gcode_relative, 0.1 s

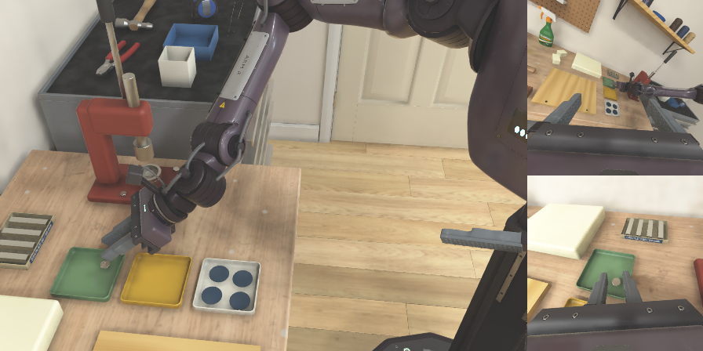R 555 -480 51, 73 -37 -57, -45 -89 0, 24. L 389 32 330, 43 -86 -27, -74 -51 44, 110. Camera 714 154 766, -46 -58 -68, -78 63 0

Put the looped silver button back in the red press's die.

T2 G91 G1 X-0.3 Y-0.1 Z0.1
